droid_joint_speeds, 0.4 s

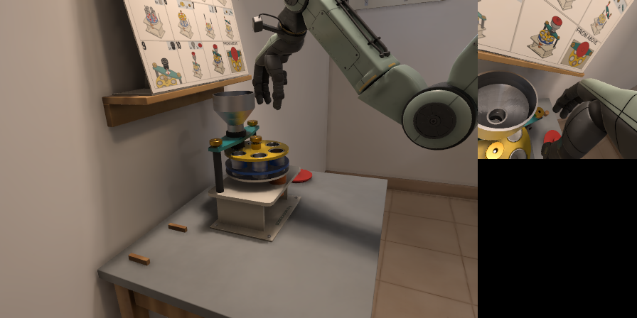R joints 33 26 112 -18 -101 20, 552 -364 278, 2 -3 -100, 47 -88 4, 60, tips 20 16 149, 31 96 150, 8 95 150, -14 48 80. Torso joints 654. Camera 500 439 397, 17 -93 -32, -99 -15 -6

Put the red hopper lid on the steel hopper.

[0.32, -0.17, -0.28, 0.31, 0.49, -0.26, 0.69, 0.000, 0.025, 0.000, 0.000, -0.020, 0.000, 0.000, -0.020, 0.000, 0.000, 0.000, 0.000, 0.000]
